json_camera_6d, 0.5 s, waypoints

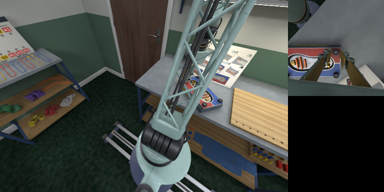R 337 -147 779, 0 63 77, -11 -77 63, 38. Base. Camera 595, 0 -63 -77
{"arm": {"position": [0.337, -0.147, 0.779], "rotation": [-0.993, 0.088, -0.072, -0.114, -0.770, 0.628], "gripper": 0.038}, "base": [0.000, 0.000, 0.000]}

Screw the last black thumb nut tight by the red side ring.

{"arm": {"position": [0.337, -0.147, 0.780], "rotation": [-1.000, 0.008, -0.007, -0.011, -0.774, 0.633], "gripper": 0.000}, "base": [0.000, 0.000, 0.000]}
